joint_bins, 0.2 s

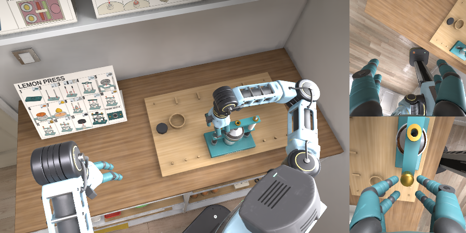R joints 86 63 -73 126 -84 102 84, 380 -219 1090, 0 -1 -100, -94 35 0, 35, tips 18 -26 131, 19 25 131, -19 24 131, -19 -25 131. L joints 160 36 -129 74 -42 115 -60, 412 261 1386, 0 0 -100, 0 -100 0, 112, tips 19 66 131, 19 -66 131, -19 -66 131, -19 66 131. Torso joints 757. Base. Camera 173 210 2047, 33 -32 -89, -69 -72 0

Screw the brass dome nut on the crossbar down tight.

125 132 132 135 129 128 42 78 129 129 128 128 128 128 128 128 128 128 128 128 128 128 128 128 128 128 128 255 128 128 128 128 128 128 128 128 128 128 128 128 128 128 128 128
